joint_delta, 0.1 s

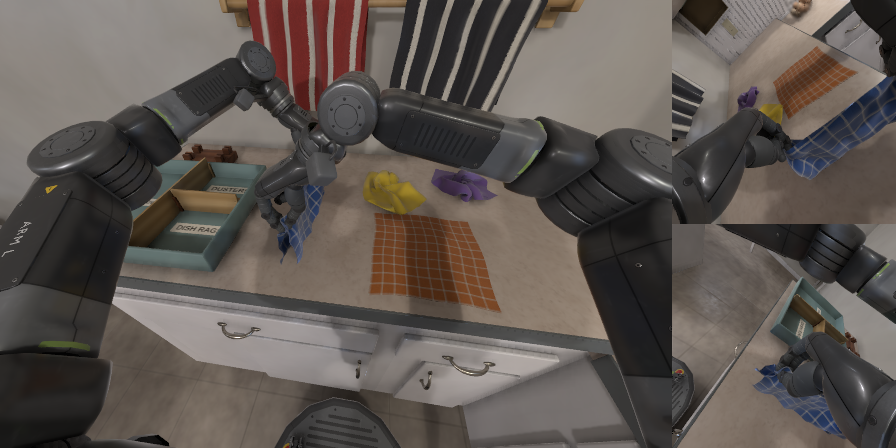R joints 104 10 -81 94 105 -63 -5, 368 142 150, 0 1 -100, 0 100 1, 0, tips 14 47 121, 21 57 125, 4 54 124, -10 43 56, -22 42 51. L joints 104 28 -87 54 126 -85 -61, 571 141 150, 0 0 -100, 0 100 0, 0, tips 15 -69 111, 21 -45 121, 5 -39 117, -10 -43 56, -22 -42 51. Torso joints 302. Base. Head 8 42. Camera 93 14 431, 71 10 -69, 14 -99 0

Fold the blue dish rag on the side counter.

R493552494548504506491500t506531479i499480491m501484491r500500500l500500501 L491477501513492528524500t505492494i498510494m500504498r500500500l501501501 B500500500
